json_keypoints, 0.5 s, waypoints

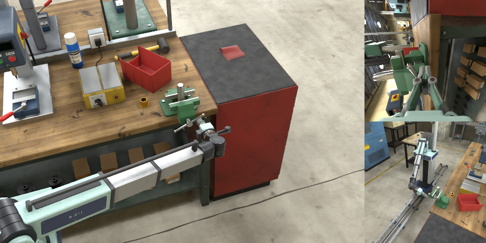R 800 488 46, 1 96 -26, 0 -26 -96, 0. Base. Camera 389 -721 1315, 19 69 -70, 95 -30 -4
{"arm": {"points": [799.3, 372.6, 77.7, 800.3, 491.0, 55.9, 800.2, 485.7, 36.6]}, "base": [0.0, 0.0, 0.000]}

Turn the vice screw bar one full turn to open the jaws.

{"arm": {"points": [798.3, 349.6, 97.9, 799.3, 471.9, 79.2, 799.0, 448.7, 23.8]}, "base": [-0.1, 0.0, 0.000]}
